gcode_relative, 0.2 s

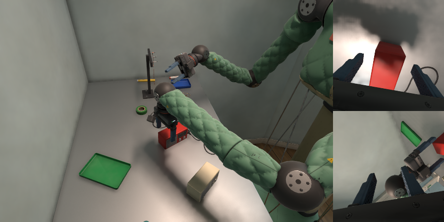R 703 -292 265, 85 49 -22, -40 29 -87, 51. L 768 -126 81, 0 0 -100, 37 -93 0, 96. Camera 921 523 743, -18 -75 -63, -97 23 0

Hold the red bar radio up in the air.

T2 G91 G1 X0.5 Y1.1 Z-30.7 A0.1 B-0.4 C0.2 S80.0
